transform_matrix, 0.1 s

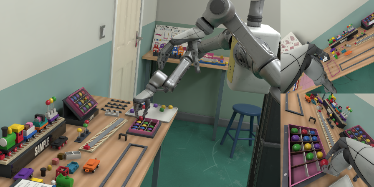R 546 -220 43, 0 0 -100, 78 63 0, 12, tips 15 31 134, 17 69 136, 7 48 70, -11 45 62. L 349 541 506, 0 0 -100, -100 0 0, 104, tips 9 10 133, 25 -112 135, 6 -113 135, -11 -113 131. Base. Camera 324 1904 802, 11 -95 -28, -99 -13 8
right matrix: -0.630 0.777 0.000 0.546 0.777 0.630 -0.003 -0.220 -0.002 -0.002 -1.000 0.043; gripper: 0.012; thumb: 0.015 0.031 0.134; index: 0.017 0.069 0.136; middle: 0.007 0.048 0.070; ring: -0.011 0.045 0.062
left matrix: 0.000 -1.000 -0.002 0.349 -1.000 0.000 -0.002 0.541 0.002 0.002 -1.000 0.506; gripper: 0.104; thumb: 0.009 0.010 0.133; index: 0.025 -0.112 0.135; middle: 0.006 -0.113 0.135; ring: -0.011 -0.113 0.131
base: 0.000 0.000 0.000

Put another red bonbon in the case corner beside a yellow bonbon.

right matrix: -0.630 0.777 0.000 0.546 0.777 0.630 -0.002 -0.220 -0.002 -0.002 -1.000 0.043; gripper: 0.016; thumb: 0.015 0.028 0.134; index: 0.017 0.072 0.136
left matrix: 0.000 -1.000 -0.001 0.349 -1.000 0.000 -0.001 0.541 0.001 0.001 -1.000 0.506
